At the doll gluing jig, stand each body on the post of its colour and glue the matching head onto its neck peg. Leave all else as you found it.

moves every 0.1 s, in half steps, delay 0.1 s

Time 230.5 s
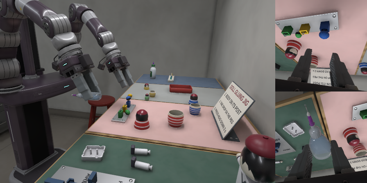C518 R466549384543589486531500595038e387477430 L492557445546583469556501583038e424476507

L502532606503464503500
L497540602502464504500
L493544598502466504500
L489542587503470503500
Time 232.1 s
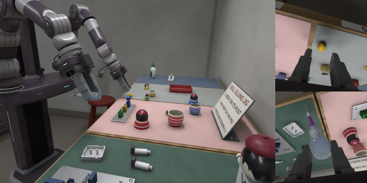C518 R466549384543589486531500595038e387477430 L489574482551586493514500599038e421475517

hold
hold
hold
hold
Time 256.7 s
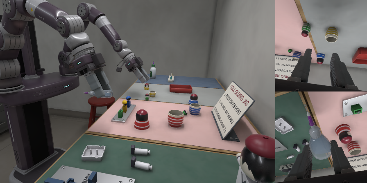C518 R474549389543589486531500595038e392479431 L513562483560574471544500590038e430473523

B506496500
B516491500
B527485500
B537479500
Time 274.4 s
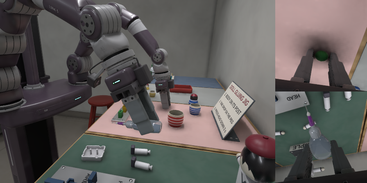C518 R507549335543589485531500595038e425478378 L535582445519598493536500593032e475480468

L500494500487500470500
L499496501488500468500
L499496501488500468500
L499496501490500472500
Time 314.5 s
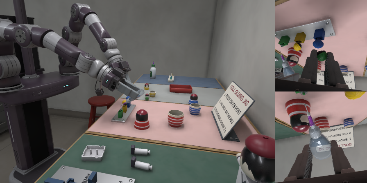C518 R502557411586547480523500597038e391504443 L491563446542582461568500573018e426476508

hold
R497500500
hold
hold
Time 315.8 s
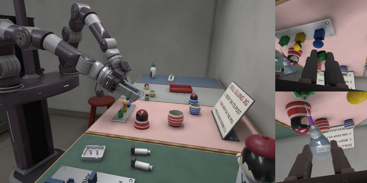C518 R502558411586547480523500597038e390507443 L491563446542582461568500573018e426476508

hold
hold
hold
hold
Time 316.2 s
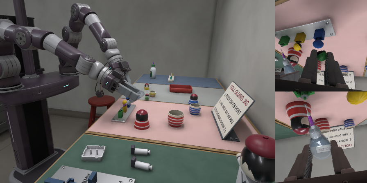C518 R502558411586547480523500597038e390507443 L491563446542582461568500573018e426476508

hold
hold
hold
hold
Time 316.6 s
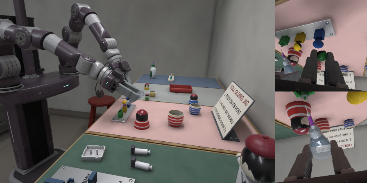C518 R502558411586547480523500597038e390507443 L491563446542582461568500573018e426476508

hold
hold
hold
hold
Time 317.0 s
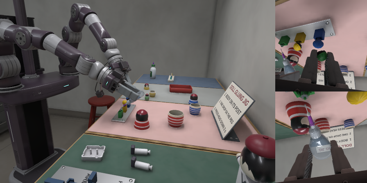C518 R502558411586547480523500597038e390507443 L491563446542582461568500573018e426476508

hold
hold
hold
hold
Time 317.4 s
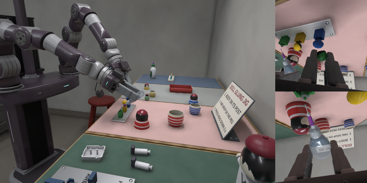C518 R502558411586547480523500597038e390507443 L491563446542582461568500573018e426476508

hold
hold
hold
hold
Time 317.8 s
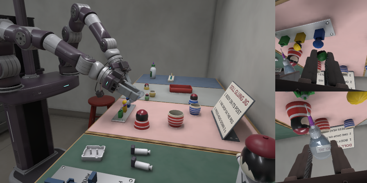C518 R502558411586547480523500597038e390507443 L491563446542582461568500573018e426476508

hold
hold
hold
hold
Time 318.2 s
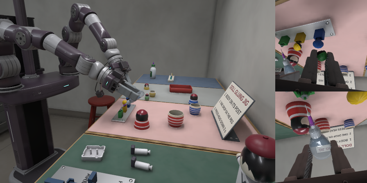C518 R502558411586547480523500597038e390507443 L491563446542582461568500573018e426476508

R499498501500500500509
hold
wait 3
R503486500501500501500
R505476497502500504500
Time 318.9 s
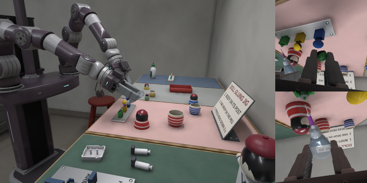C518 R502558411586547480523500597038e391507443 L491563446542582461568500573018e426476508

R501472490502498510500
R490472481502498515500 L499498499499502499500
R470476462502502518500 L495490485500504500500
R452482443502504518500 L493482469499506501500
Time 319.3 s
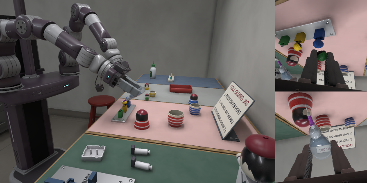C518 R502553409583553482522500598038e395494441 L491563445542582461569500573018e426476508

R438490431504508517500 L489478450499508501500
R437496430505510518500 L486478434500512500500
R443500438507510522500 L481490419500514500500
R447506445509508529500 L478508411499516499500
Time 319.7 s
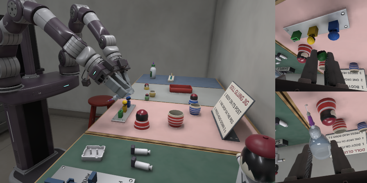C518 R490550395574564480526500596038e393480434 L490559435539582458573500568018e426478504

R452506452510508531500 L480524420499514499500
R455504457509510529500 L483534441497510500500
R463500467509508526500 L488532462497506500500
R472498477507506522500 L493528481499504499500
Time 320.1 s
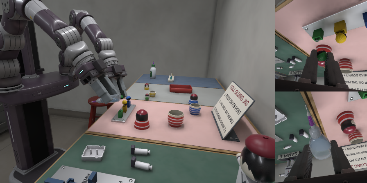C518 R480552384557580481532500595038e393479429 L486564418534582455579500561018e428486494

R481498483504504517500 L495516493500502500500
R485500489503502511500
R493498496503502505500
hold
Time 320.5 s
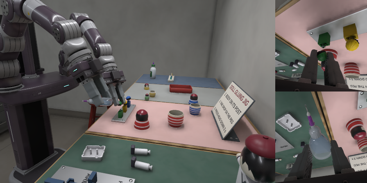C518 R475552379545588483535500594038e394481426 L485568415533582454580501560018e428489491

L500498503
hold
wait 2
R499496504
hold
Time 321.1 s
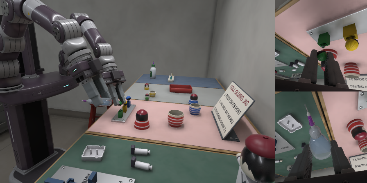C518 R475552379544588483536500593038e394482426 L485568415533582454580501560018e428489491

hold
hold
L503502500
L505506497
L505508497
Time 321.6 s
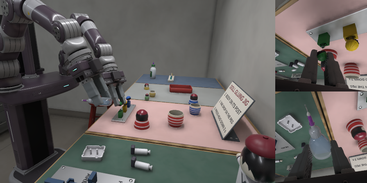C518 R475552379544588483536500593038e394481426 L485569414533582454580501560018e429489491

L503508500
L501504501
L499504501
L499504501
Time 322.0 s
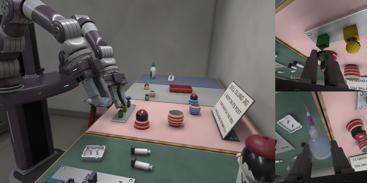C518 R475552379544588483536500593038e394481426 L486571414533582454580501560018e429491490

L499504501
L499504501
hold
hold
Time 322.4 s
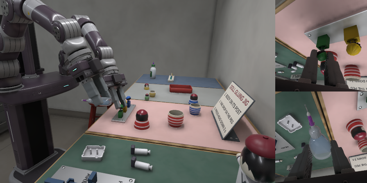C518 R475552380544588483536500593038e394481426 L486571414534582454580501560018e430491490

hold
L499500501
hold
L499500504
L497500506
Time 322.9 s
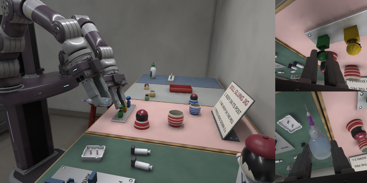C518 R475552379544588483536500593038e394482426 L486571414533582454580501560018e430491490

L496500504
L496500502
L499500499
hold
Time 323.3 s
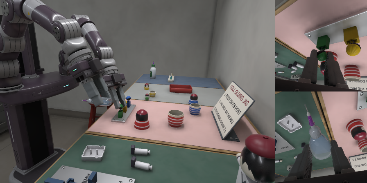C518 R475552379544588483536500593038e394481426 L486571414534582454580501560018e429491490

L503500500
L503500503
L500500506
L497500506
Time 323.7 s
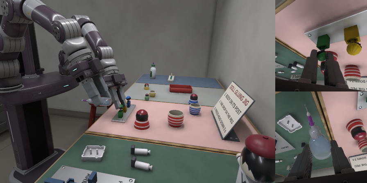C518 R475552379544588483536500593038e394482426 L486571414533582454580501560018e430491490

L495498503
L494498500
L496498499
L499498499
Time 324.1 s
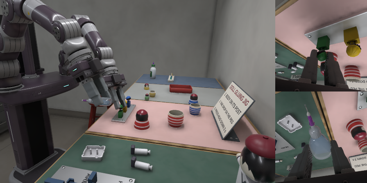C518 R475552379544588483536500593038e394481426 L486572414534582454580500560018e429491490

L501500501
hold
hold
hold
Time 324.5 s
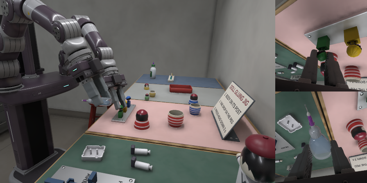C518 R475552379544588483536500593038e394481426 L486572414533582454580501560018e430491490

hold
L499500501
L499502501
hold
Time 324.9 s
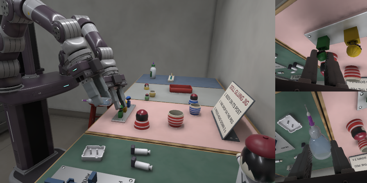C518 R475552379544588483536500593038e394481426 L486572414533582454580501560018e430491490

hold
hold
hold
hold
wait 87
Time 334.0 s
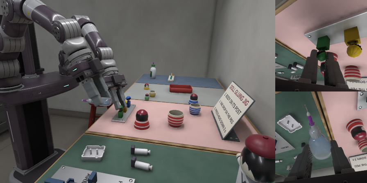C518 R475552379544588483536500593038e394482426 L486572414534582454580501560018e430491490

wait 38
L499498501
L499494501
hold
hold
L499496504
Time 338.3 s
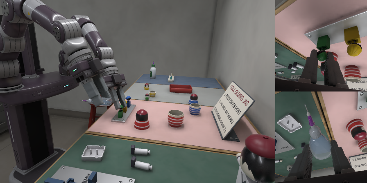C518 R475552379544588483536500593038e394481426 L486572414533582454580501560018e430491490

hold
hold
L499500501
L499500501500500500516
hold
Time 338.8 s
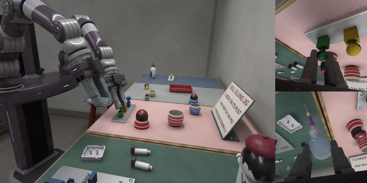C518 R475552379544588483536500593038e394481426 L486572414533582454580501560018e430491490

hold
hold
hold
hold
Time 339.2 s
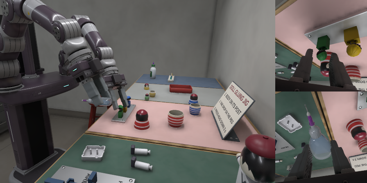C518 R475552379544588483536500593038e394481426 L486572414533582454580501560034e430491490

L499488501
L499478501
L499468504
L500464508
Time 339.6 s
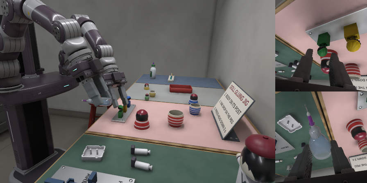C518 R475552379544588483536500593038e394481426 L486569414533582454580501560034e429490490

L504468520499500499500
L506480532
L508490542
L511498548
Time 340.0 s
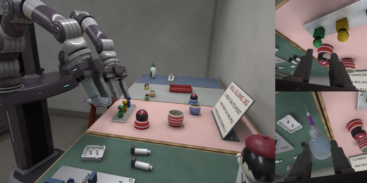C518 R475552379544588484536500593038e394481426 L487563419534582454580501560034e428486494

L511508545
L508516536500498497500
L503524521
L502530510500500500500
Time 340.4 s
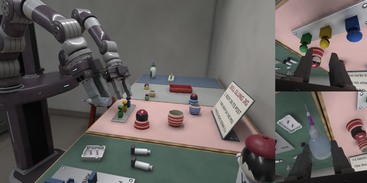C518 R475552379544588483536500593038e394482426 L489566427535581454580500560034e429483499

L500528506
L499522501
L499510501
hold
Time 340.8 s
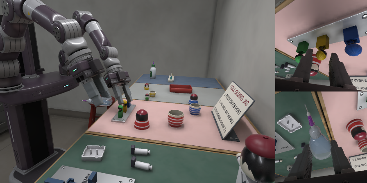C518 R475552379544588483536500593038e394481426 L489572428534582454580500560034e430485498

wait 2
L497498500
L497498500500500500497
hold
L497498503500500500497
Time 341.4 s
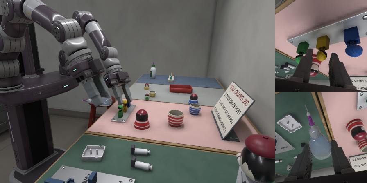C518 R475552379544588483536500593038e394481426 L489572427535582454580500560032e430485497

hold
L499498501500500500497
hold
L499498501500500500497
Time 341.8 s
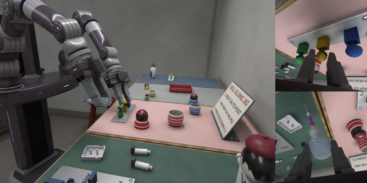C518 R475552379544588483536500593038e394481426 L489572427534582454580500560026e430485497

hold
L499496501500500500497
hold
L499498501500500500497
